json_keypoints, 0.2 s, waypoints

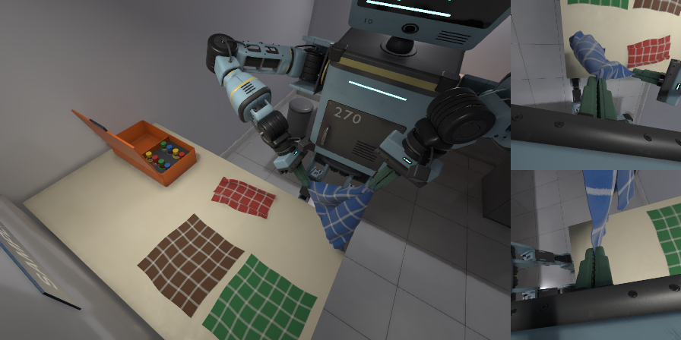R 357 -63 264, 1 69 -72, 100 -3 -1, 2. L 404 102 420, 5 -21 -98, -19 -96 20, 2. Base. Camera 855 31 831, -58 -33 -74, -54 84 6
{"right": {"points": [354.8, -146.3, 350.4, 345.6, -63.1, 263.7, 367.4, -63.8, 263.5]}, "left": {"points": [398.6, 127.1, 537.2, 402.0, 91.3, 422.2, 406.1, 112.3, 417.9]}, "base": [0.0, 0.0, 0.000]}

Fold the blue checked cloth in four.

{"right": {"points": [361.3, -147.3, 360.6, 352.0, -70.3, 268.5, 372.0, -70.7, 268.3]}, "left": {"points": [399.3, 127.1, 531.4, 404.5, 95.5, 415.3, 405.2, 115.2, 411.7]}}
